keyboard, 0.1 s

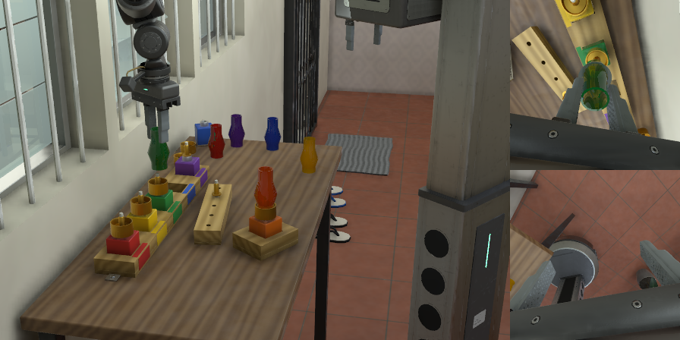R 320 453 2158, 0 100 0, 76 0 65, 110. L -214 511 1496, 0 100 0, -70 0 72, 30. Base. Camera 1511, 0 37 93, 100 1 0

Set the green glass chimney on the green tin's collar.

L> a1 x10
